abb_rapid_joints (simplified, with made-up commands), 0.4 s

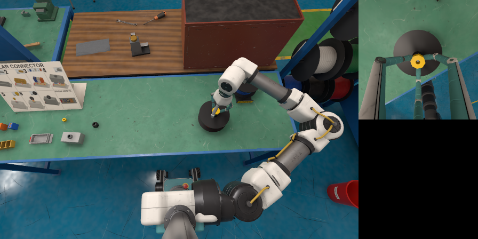R joints 101 59 -89 111 -85 95 29, 457 -221 141, 1 0 -100, -92 -40 -1, 33, tips 0 -24 198, 20 11 199, -18 11 199. Torso joints 305. Base. Camera 93 -12 984, 36 -1 -93, -5 -100 -1
MoveAbsJ [100.7,59.3,-88.8,111.4,-84.9,95.1,29.0], v10, fine, tool0;
g_MoveTo 32.5;
Set_thumb [0.0,-23.7,198.0];
Set_index [20.0,10.6,198.6];
Set_middle [-18.4,11.4,198.6];
Set_torso [305.1];
Set_base [0.0,0.0,0.0];

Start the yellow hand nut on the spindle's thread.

MoveAbsJ [101.3,59.0,-90.1,111.2,-84.9,94.3,86.4], v20, fine, tool0;
g_MoveTo 30.6;
Set_thumb [0.0,11.3,185.0];
Set_index [-20.7,-16.6,176.6];
Set_middle [19.7,-19.3,176.5];
Set_torso [306.1];
Set_base [0.1,0.0,0.0];
